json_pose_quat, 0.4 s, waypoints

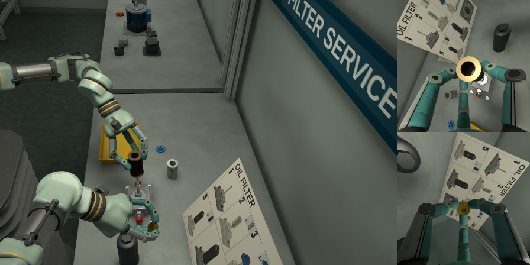R 549 -211 239, 74 0 -67, 67 -12 73, 20, tips 0 -18 145, 16 9 145, -15 8 145. L 533 26 227, 46 -58 -67, -78 -62 0, 28, tips 0 44 147, 9 -6 146, -10 -6 146. Base. Camera 521 -607 931, 20 70 -68, 98 -19 10
{"right": {"position": [0.549, -0.211, 0.239], "rotation": [0.266, 0.686, 0.606, 0.303], "gripper": 0.020, "thumb": [0.000, -0.018, 0.145], "index": [0.016, 0.009, 0.145], "middle": [-0.015, 0.008, 0.145]}, "left": {"position": [0.533, 0.026, 0.227], "rotation": [0.178, 0.823, -0.396, 0.367], "gripper": 0.028, "thumb": [0.000, 0.044, 0.147], "index": [0.009, -0.006, 0.146], "middle": [-0.010, -0.006, 0.146]}, "base": [0.000, 0.000, 0.000]}

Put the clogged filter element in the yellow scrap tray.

{"right": {"position": [0.548, -0.211, 0.239], "rotation": [0.266, 0.686, 0.606, 0.304], "gripper": 0.005, "thumb": [-0.001, -0.006, 0.138], "index": [-0.001, 0.001, 0.136], "middle": [0.002, -0.002, 0.135]}, "left": {"position": [0.500, 0.180, 0.211], "rotation": [0.159, 0.845, -0.364, 0.359], "gripper": 0.014, "thumb": [0.000, 0.035, 0.145], "index": [0.009, -0.002, 0.145], "middle": [-0.008, 0.000, 0.144]}}
